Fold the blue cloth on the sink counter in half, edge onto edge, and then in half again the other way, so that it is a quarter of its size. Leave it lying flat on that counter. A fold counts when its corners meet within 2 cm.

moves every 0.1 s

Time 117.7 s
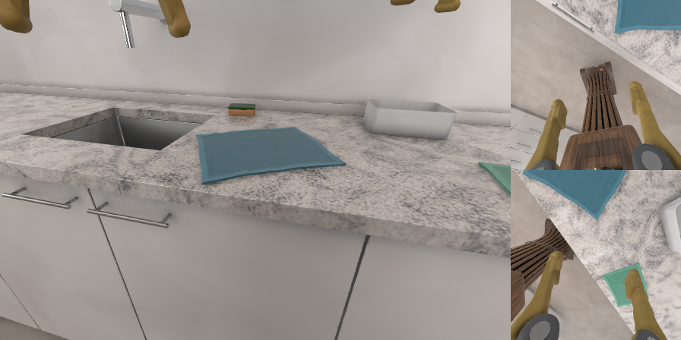C528 R558488349499600500586501552100e540405277 L469499307500600500586500552100e426435244

R500500498 L500500497
R498505501500499500500
R492514506500496500496
R484527513500494500500
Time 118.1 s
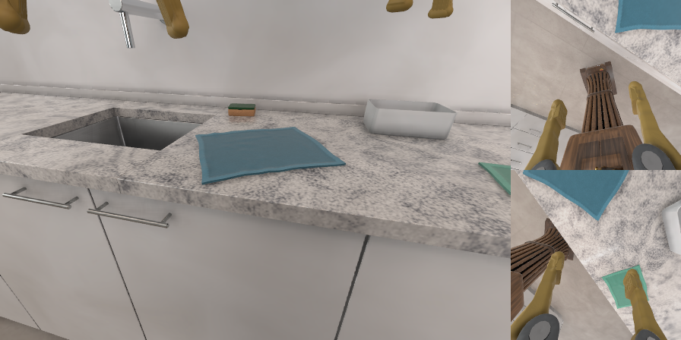C528 R557491350499600500585501553096e540406278 L469498307500600500586500552100e425435244

R476537520500493500500
R471544524500493500500
R469547527501492500495
R468548527501492500500
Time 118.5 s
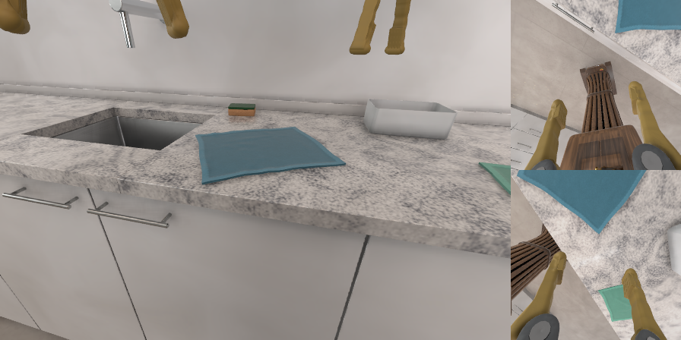C528 R549502357500600499581501559091e537412287 L469499307500600500586500552100e425435243

R468548527501492500500e480547546 L502499498
R468549526501493500500e480551545
R468549526501493500500e480555543
R469551525501493501500e483558542
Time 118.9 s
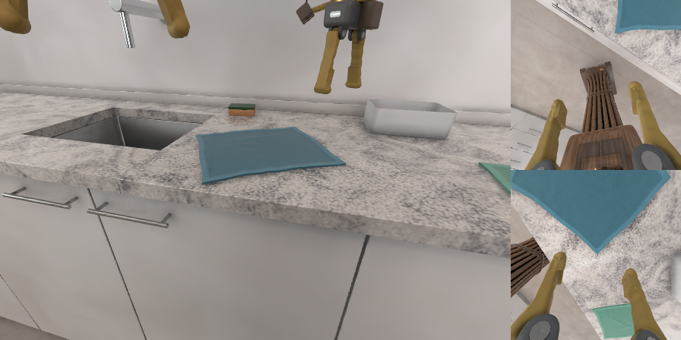C528 R537520367500600499575500566091e533422297 L469498307500600500586500552100e425435243

R471552524501492501500
R476550520501492501500 L501499498
R482545514501492500500
R489533508501494500500
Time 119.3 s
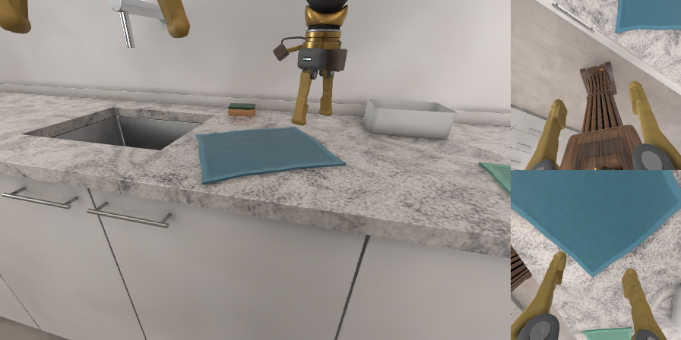C528 R530536373500600499569500573091e530435306 L469498307500600500586500552100e425435243

hold
R499507500
hold
hold
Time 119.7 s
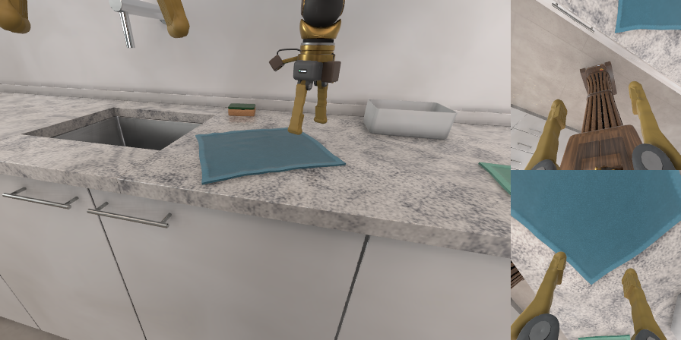C528 R529539374500600500567500574091e529439308 L469498307500600500586500552100e425435243

hold
hold
hold
R502498497
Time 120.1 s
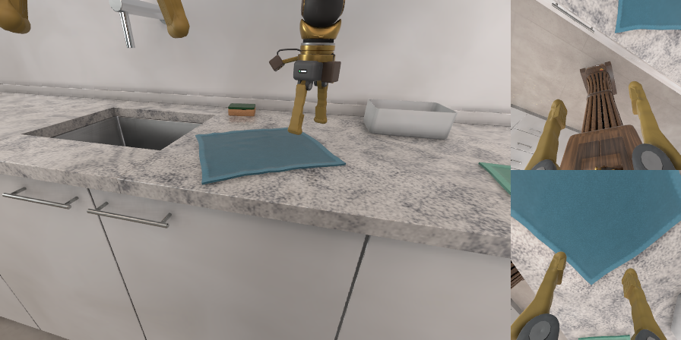C528 R529539374500600500567500574091e529439308 L469498307500600500586500552100e425435243

R502497497
hold
hold
hold
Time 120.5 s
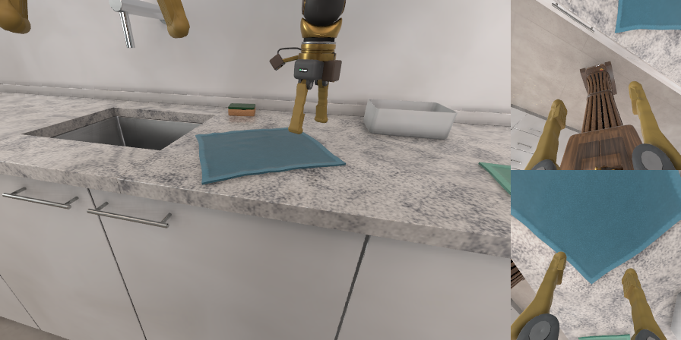C528 R529539374500600500567500574091e529439308 L469498307500600500586500552100e425435243

hold
R502510499
R503521500
R503531501
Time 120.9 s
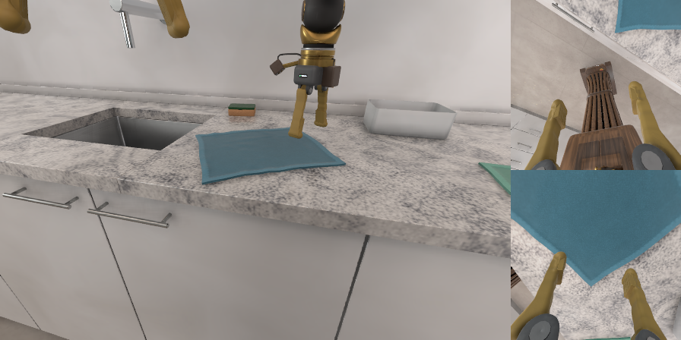C528 R529542374500600500567500574091e529440309 L469498307500600500586500552100e425435244

R503533501
R502530500
R502525498501500501500
R502518498
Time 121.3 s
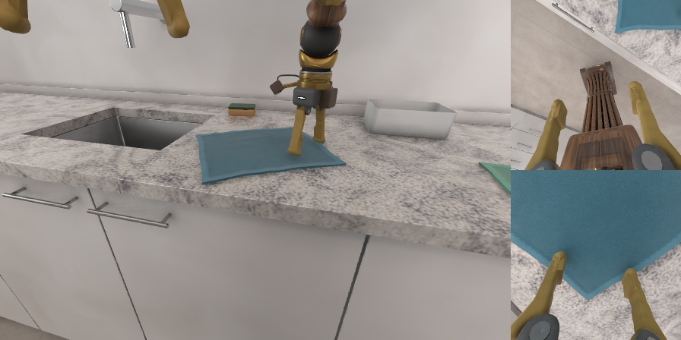C528 R530552375500600500567500574091e530447312 L469498307500600500586500552100e425435243

R502512496
R507506489500504500500
R513502479500510500500
R520500467500516500497
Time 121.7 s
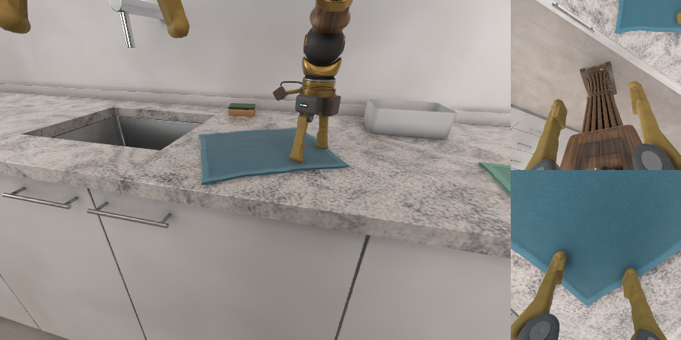C528 R531554373500600500570500572091e531447313 L469498307500600500586500552100e425435243

R523500459500519500508e494493494
R522500458500520500490
R519498461500518500500
R513492473500513500500
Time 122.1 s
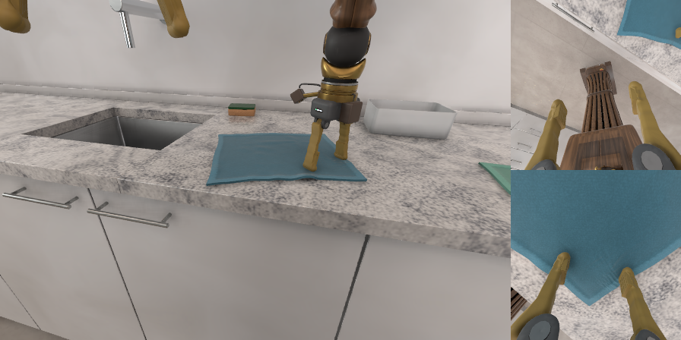C528 R538554360500600501584500554081e531439309 L469498307500600500586500552100e425435244

R506484483500508500494
R490473490500508499500
R472465490500511499488
R454466488500514498500
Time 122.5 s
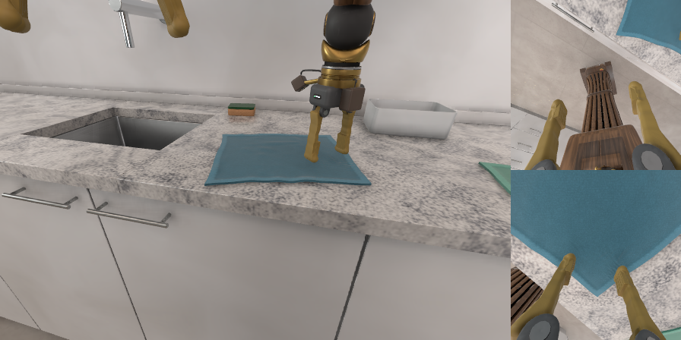C528 R534546356500600501589499545063e528433304 L469498307500600500586500552100e425435243

R443473485500516498485
R437481483500516498500
R438487483500516499500e462515481
R454492487500512499500e485510496
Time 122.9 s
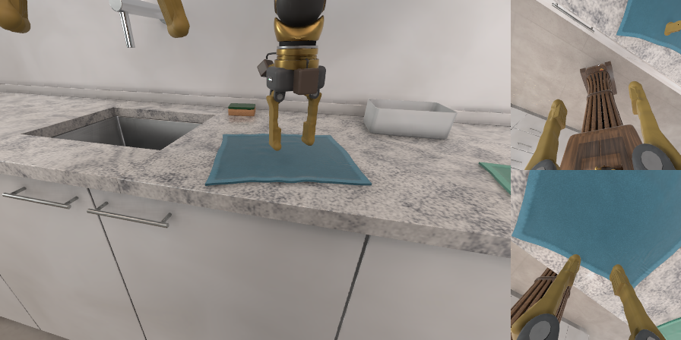C528 R514540352503600501596497529050e514432293 L469498307500600500586500552100e426435243

Re509504512
Re525502523
R499499499e531503527
Re532505528
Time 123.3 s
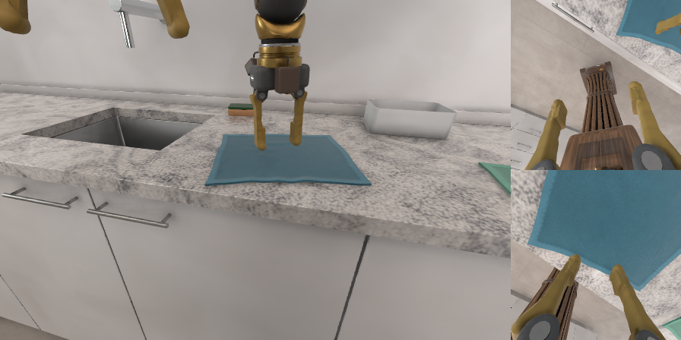C528 R510540351504600500597496525050e519429294 L469499307500600500586500552100e425435243

Re531508527
Re530510526
Re530513526
R501499498500500501486e529515526
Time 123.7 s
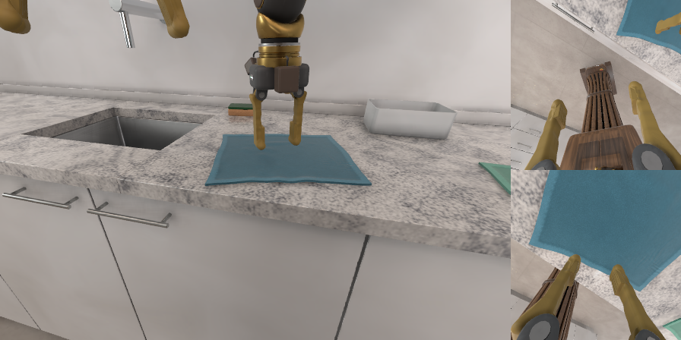C528 R510540351503600500597497525050e530427300 L469498307500600500586500552100e425435243

R486497495501504500500e511517519
R466494490501509499500
R447492486501513499500
R437490483500515498500
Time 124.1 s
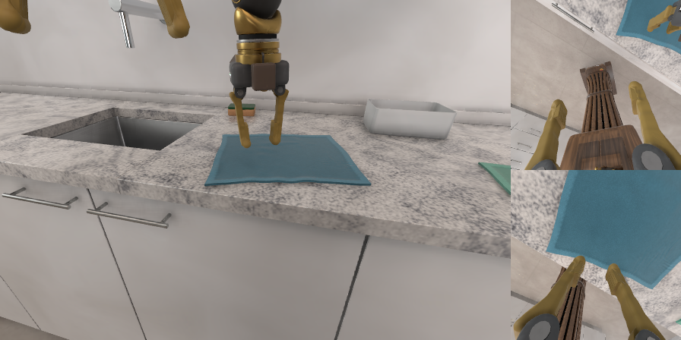C528 R499538349504600501599496516036e531427301 L469498307500600500586500552100e425435243

R439490483500516499500
R448490484500516499500
R464493488501513499500
R480495492
